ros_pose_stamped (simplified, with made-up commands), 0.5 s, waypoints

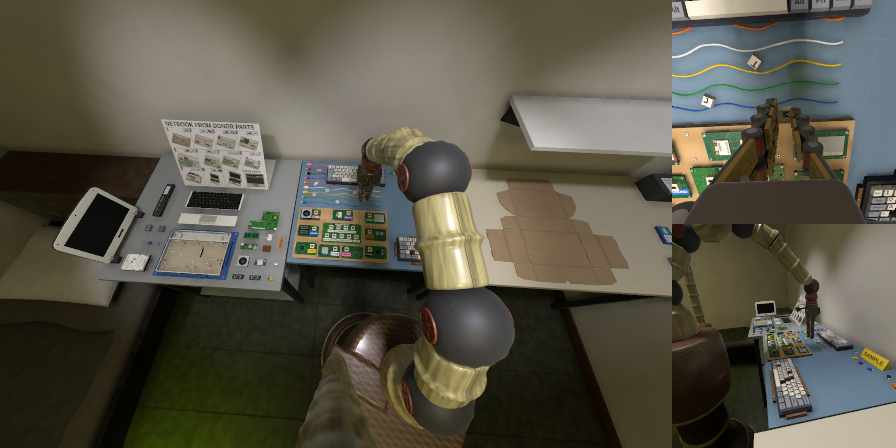R 589 368 78, 0 1 -100, 39 -92 0, 14. Base. Camera 34 226 919, 40 20 -90, 46 -89 0
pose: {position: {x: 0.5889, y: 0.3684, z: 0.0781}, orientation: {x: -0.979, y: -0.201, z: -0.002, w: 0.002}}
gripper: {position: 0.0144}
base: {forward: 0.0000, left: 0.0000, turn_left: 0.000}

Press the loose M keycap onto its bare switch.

pose: {position: {x: 0.5598, y: 0.2346, z: 0.0840}, orientation: {x: -0.891, y: -0.454, z: -0.001, w: 0.002}}
gripper: {position: 0.0098}
base: {forward: 0.0001, left: 0.0000, turn_left: 0.000}
